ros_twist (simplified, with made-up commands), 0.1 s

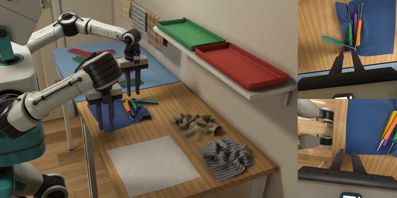R 370 -69 806, 0 0 -100, 100 0 0, 32. L 551 111 825, 0 0 -100, -100 0 0, 30. Base. Camera 96 -1138 1554, 34 80 -50, 92 -39 0

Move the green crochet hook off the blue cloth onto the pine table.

right_twist: {linear: {x: 0.000, y: 0.000, z: 0.000}, angular: {x: 0.00, y: 0.00, z: 0.00}}
right_gripper: {position: 0.032}
left_twist: {linear: {x: 0.006, y: 0.021, z: 0.036}, angular: {x: 0.00, y: 0.00, z: 0.00}}
left_gripper: {position: 0.034}
cmd_vel: {linear: {x: 0.000, y: 0.000}, angular: {z: 0.00}}
